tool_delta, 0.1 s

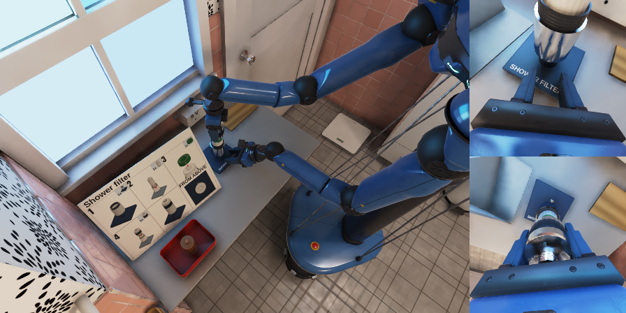R -72 845 621, 0 100 0, 11 0 99, 59. L -20 1002 604, -75 61 28, 35 0 94, 40. Base. Camera 1034, 0 86 52, 100 0 0

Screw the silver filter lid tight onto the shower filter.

R501501518500499500488 L495499503500498499500 B500500500
